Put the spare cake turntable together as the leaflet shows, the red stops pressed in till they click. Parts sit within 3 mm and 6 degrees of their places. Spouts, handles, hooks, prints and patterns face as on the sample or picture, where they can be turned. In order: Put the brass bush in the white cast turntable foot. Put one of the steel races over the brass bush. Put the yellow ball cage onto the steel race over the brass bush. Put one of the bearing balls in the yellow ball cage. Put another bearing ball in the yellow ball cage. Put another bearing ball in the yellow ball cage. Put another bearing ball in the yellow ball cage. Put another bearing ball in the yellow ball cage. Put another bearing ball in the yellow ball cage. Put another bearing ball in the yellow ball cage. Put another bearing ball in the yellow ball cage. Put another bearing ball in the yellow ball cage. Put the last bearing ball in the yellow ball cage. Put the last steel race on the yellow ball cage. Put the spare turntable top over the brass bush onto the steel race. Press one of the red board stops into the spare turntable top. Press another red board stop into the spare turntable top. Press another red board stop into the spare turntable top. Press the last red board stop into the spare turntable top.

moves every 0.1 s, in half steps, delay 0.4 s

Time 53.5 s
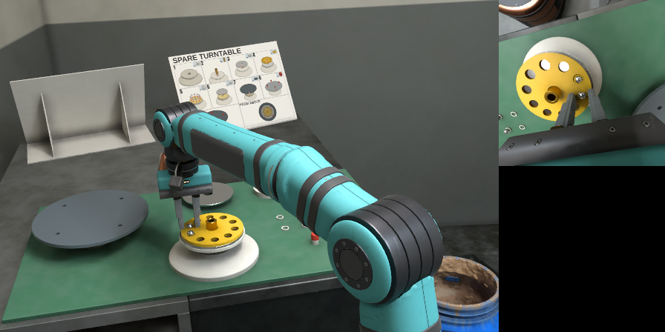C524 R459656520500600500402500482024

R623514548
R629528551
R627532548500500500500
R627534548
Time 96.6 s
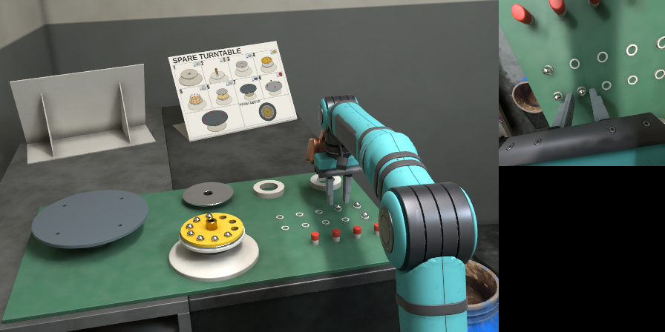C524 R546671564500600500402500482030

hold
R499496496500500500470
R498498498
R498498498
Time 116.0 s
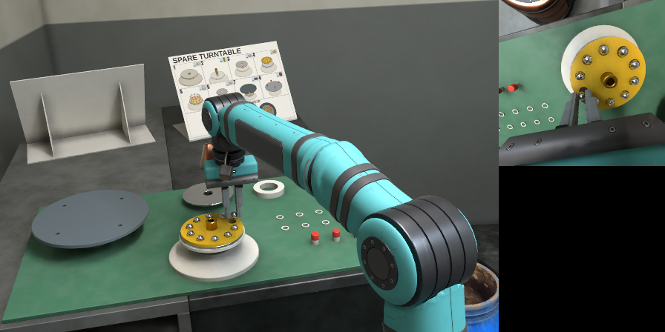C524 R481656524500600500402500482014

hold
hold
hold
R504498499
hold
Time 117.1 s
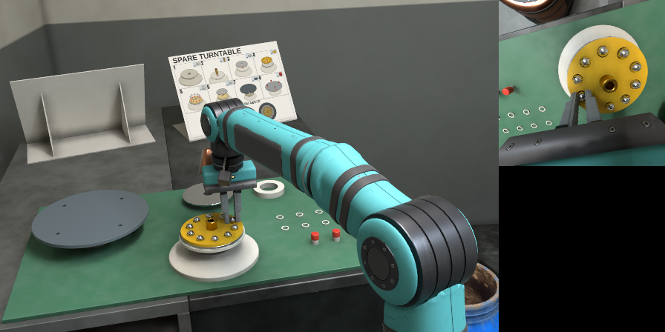C524 R482657524500600500402500481014

R500498498
R500492498
R500480498
R501466504501504506500
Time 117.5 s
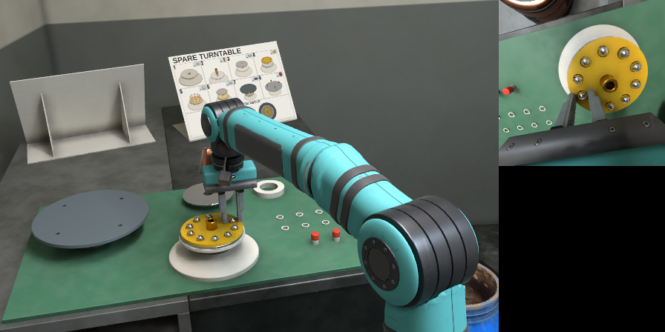C524 R482657524500600500402500481024

R499462516501508516500
R500470533503512529538
R500486549506514538500
R501498559506516541500
R501506563506518543500
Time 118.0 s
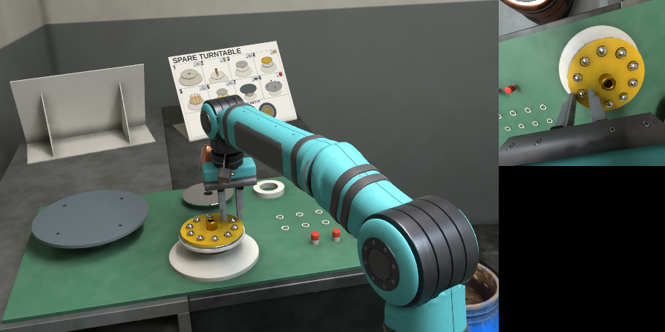C524 R482654525498600501402498483024

R500508563506518545500
R499506562507518547500
R500506562508518547500
R501506562506520545500
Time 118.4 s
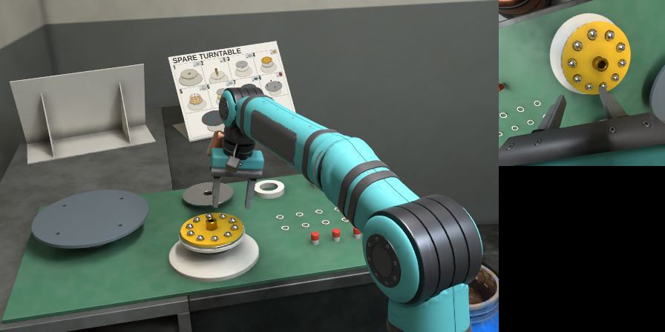C524 R481652533477597504403477491062

R502504562507520545500
R501504562506518544500
R502502562507518546500
R501502562507518546500
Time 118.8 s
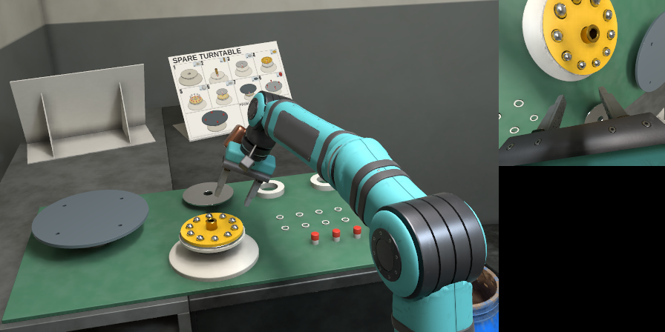C524 R481653546449585512414449501062

R504502562508518546500
R504502562508518544500
R504504564506518544500
R504502566506520544500
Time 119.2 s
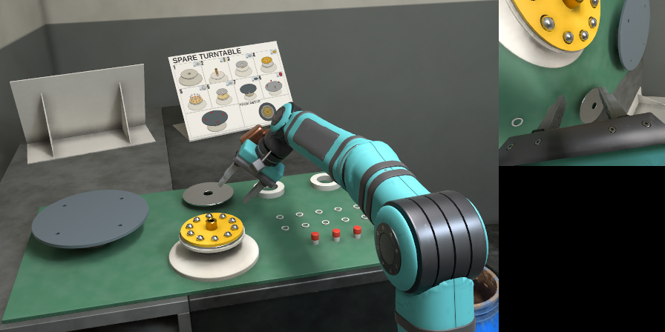C524 R481654556432571520429430507062

R506504562506518544500
R506506556506518542500
R505514544505514534500
R503518529504510525500
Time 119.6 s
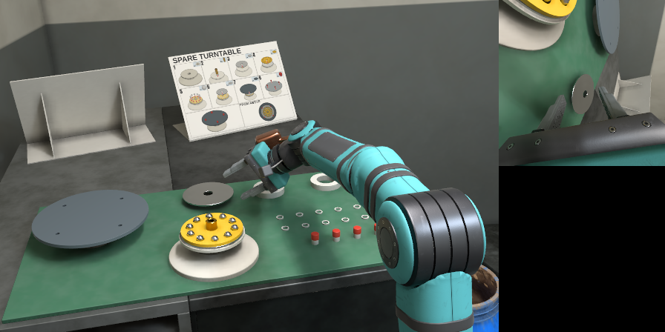C524 R482655567419550531451414510062

R501516513503506514500
hold
hold
hold
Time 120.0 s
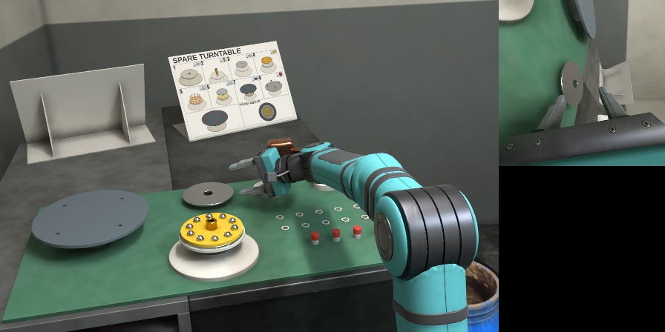C524 R483658577413528541475404511062

R499498498
hold
hold
R496498497
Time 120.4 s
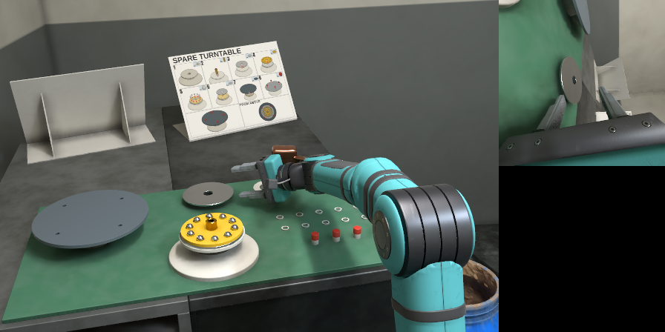C524 R483659578413525542477403511062

hold
hold
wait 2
R496506500
R489516501
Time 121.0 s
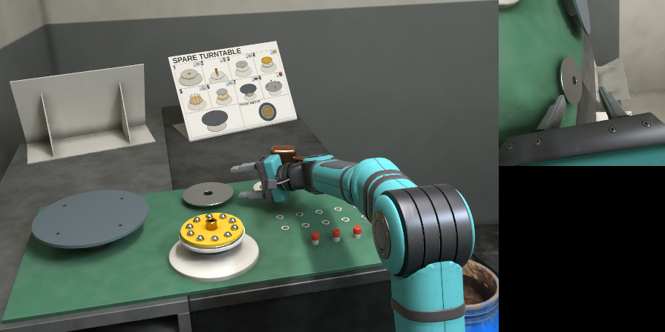C524 R483659578413525542477403511062

R480526504
R474528507
R471520509
R472510511
R473500510
R477496508
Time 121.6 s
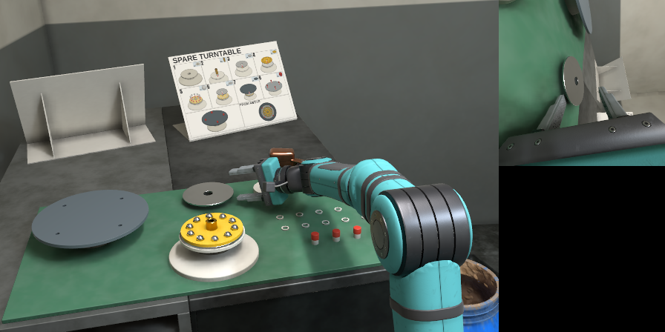C524 R480663579413525542477403511062

R484496504
hold
hold
R502496499500500500460
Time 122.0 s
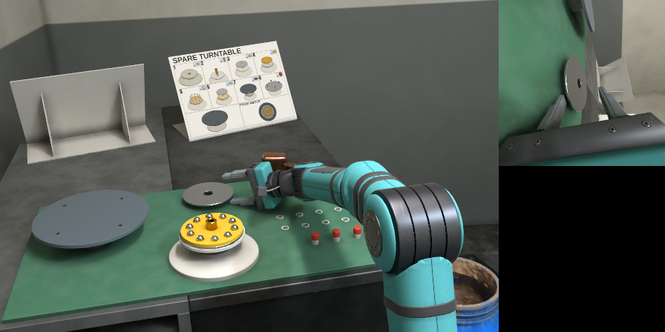C524 R476665581413525542477403511062

R502496499500500500460
R501496497500500500460
R501498497500500500472
hold
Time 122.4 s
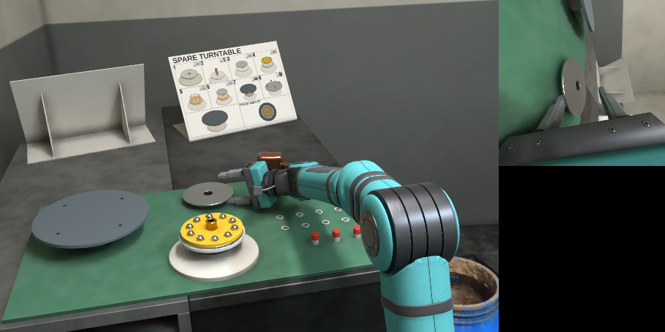C524 R474665581413525542477403511060

R499496498
hold
hold
hold
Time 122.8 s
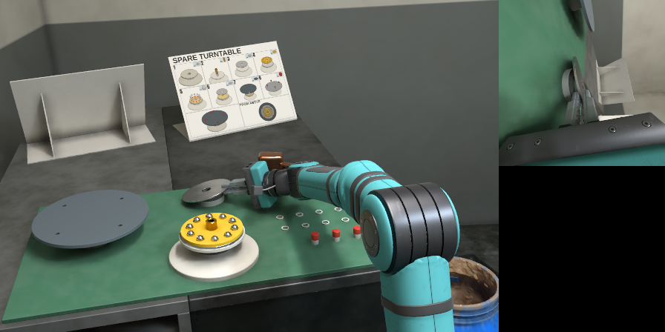C524 R474665581413525542477403511004

R501496497
R503494496
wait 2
R502484495501500502500
R501474488
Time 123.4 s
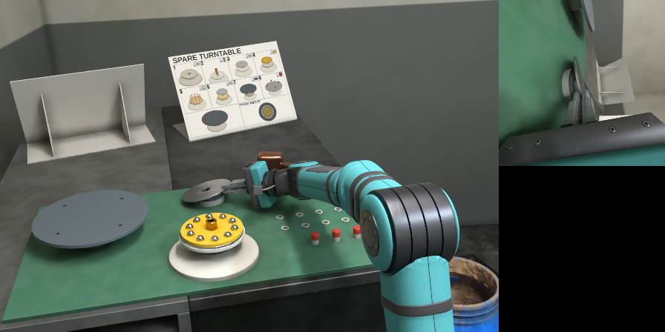C524 R474665582413526542477403511004

R504464462503500505500
R507462435504500509500
R512462410505500511500
R513460399506500513500
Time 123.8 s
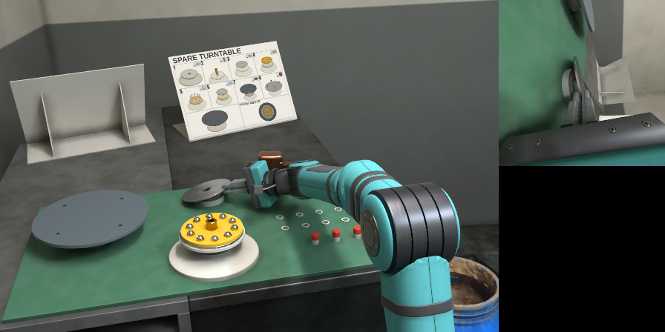C524 R475664581413526542477403511004

R514462395506500513500
R514464394505500511500
R513466395505498511500
R513464395507498510500
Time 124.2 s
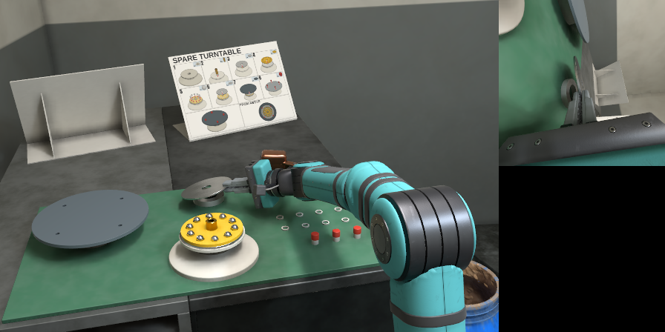C524 R476658568412521542481402509004

R513466395505500511500
R514464394505500511500
R515464393505500511500
R515464396506500513500
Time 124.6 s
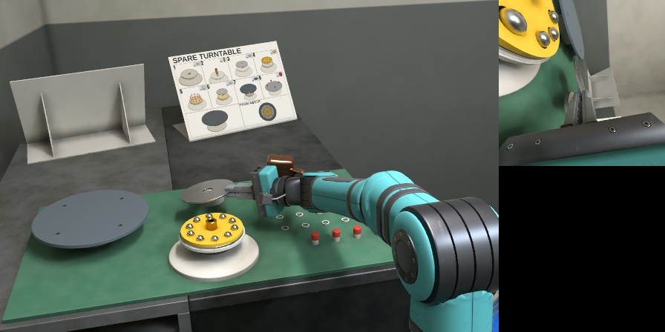C524 R479652550411514543487401506004

R513468396506500513500
R513474396505498511500
R512490405504498509500
R510510418504500509500
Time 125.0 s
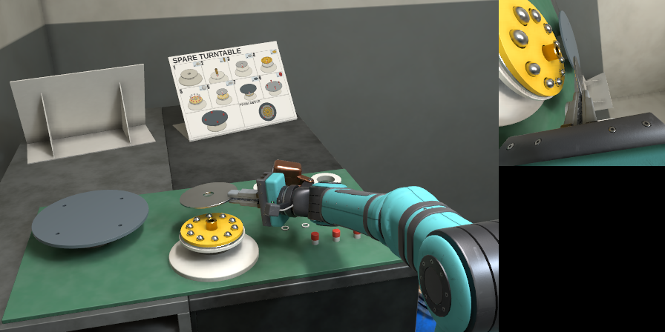C524 R482646530410507544494400503004

R507524448
R502528472
R501518493
R501506497
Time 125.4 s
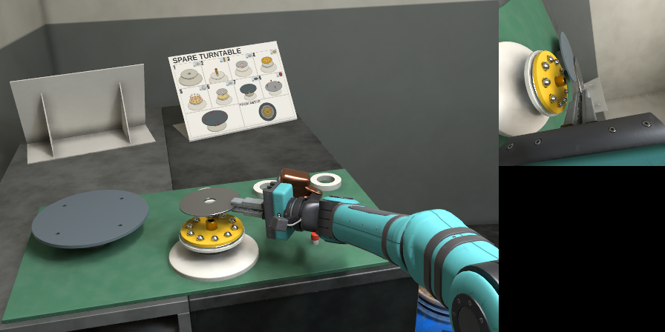C524 R484645514410502543498400501004

hold
hold
R499502498
R497508499
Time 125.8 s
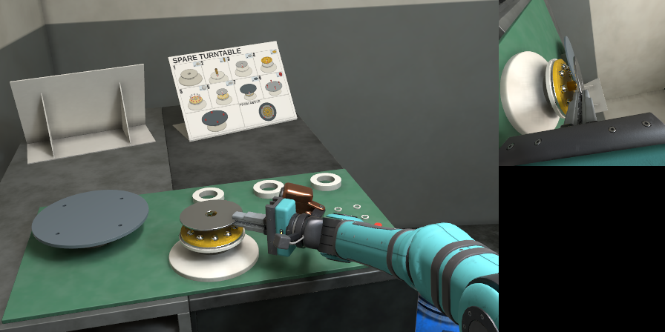C524 R484649512410501544499400501004

R497512499
R499512498500500500500
R501512497
R501510497
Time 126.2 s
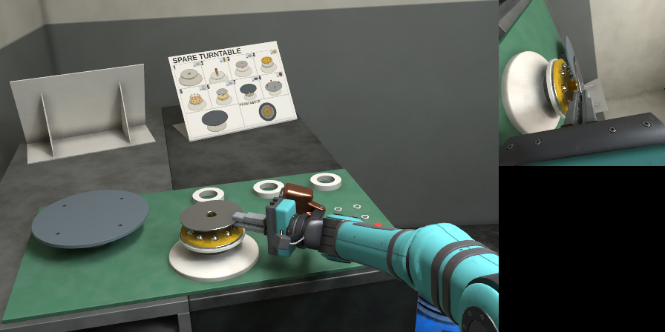C524 R483650512410501544499400501004

hold
hold
hold
hold
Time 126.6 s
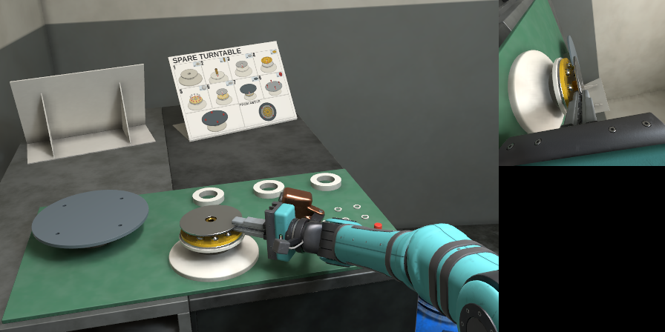C524 R483653512410503544498400501004

R501496497499500498510
R501496497499500498506
hold
hold
R504500498
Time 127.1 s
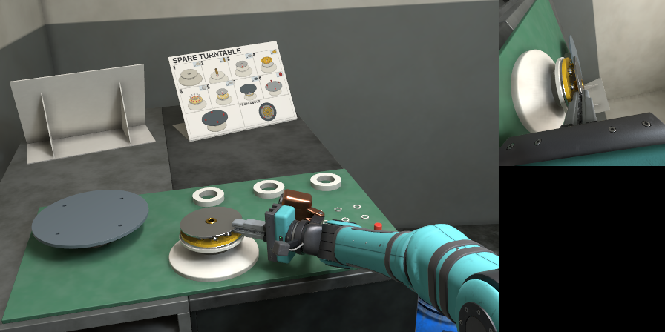C524 R483653512410503544497400502010

R510498493
R517498490
R525496486
R522490490502498499500
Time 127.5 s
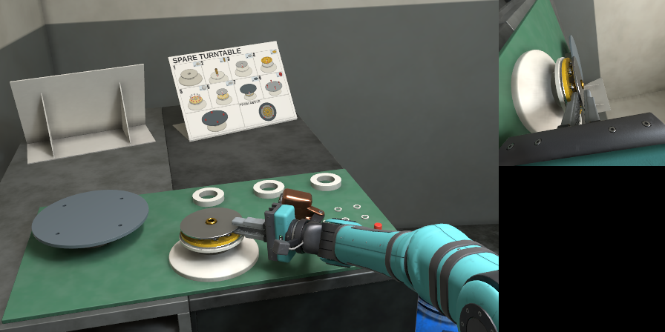C524 R483653512410504544497400502010

R512478497502494499500
R484466514501488497540
R449458538500482496540
R418454556499478494540
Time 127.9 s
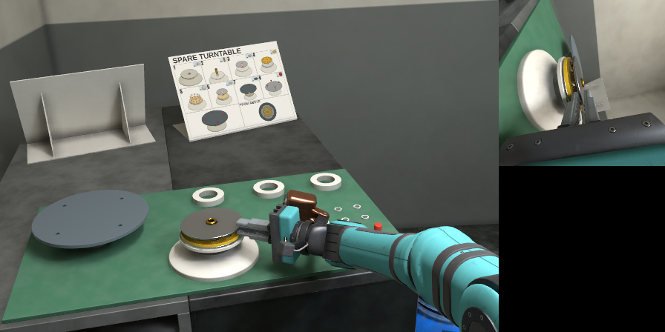C524 R487653511410504543497400502010

R399452569499476492540
R381452574498474494533
R378450573498474494500
R379448572499476498500
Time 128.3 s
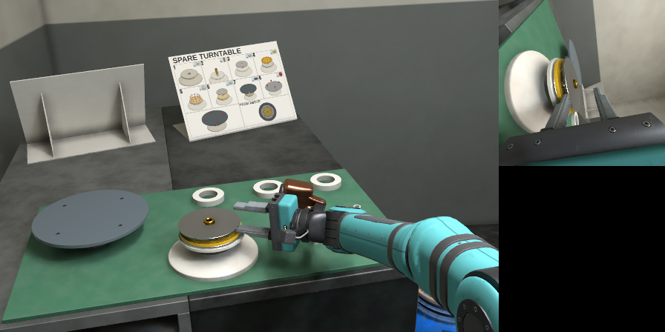C524 R483647515407507535494400501056

R383452572501476498500
R398448565501476496500
R401448565499474494500
R404464563499476494500
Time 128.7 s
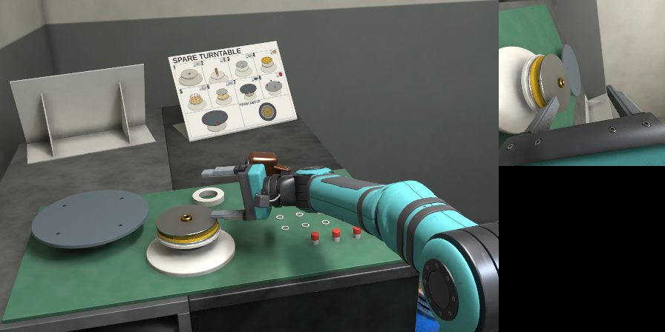C524 R463639528403513520487401502089

R408488562499476496500
R426522551500482496500
R450556533500488498500
R474576515
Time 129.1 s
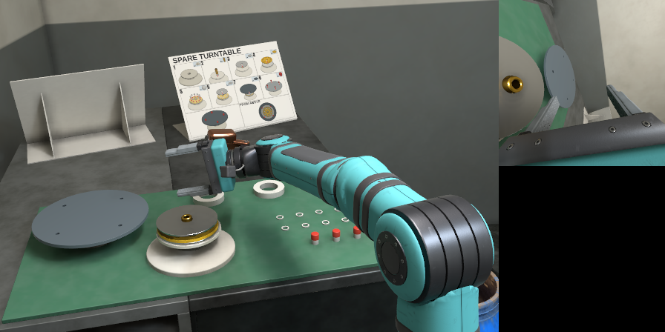C524 R445631540402517505483401500089

R492584504500498500500
R500574500
R502560500
R502538498
